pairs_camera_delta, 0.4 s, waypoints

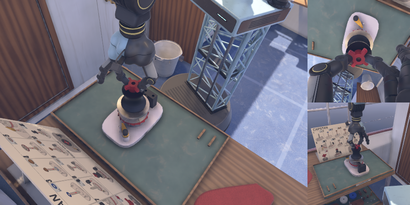R -61 -60 650, -6 61 79, -92 -35 20, 24, tips 0 -26 175, 30 95 176, 0 22 178, -30 94 177. Camera 699, 7 -61 -79

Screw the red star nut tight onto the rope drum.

position x=+0 y=+1 z=-1 rotation rx=+0.3 ry=-0.6 rz=-0.4 grip=-15 thumb thumb_x=+0 thumb_y=+14 thumb_z=-5 index index_x=+0 index_y=+0 index_z=-1 middle middle_x=+0 middle_y=-22 middle_z=-9 ring ring_x=+0 ring_y=+0 ring_z=+0
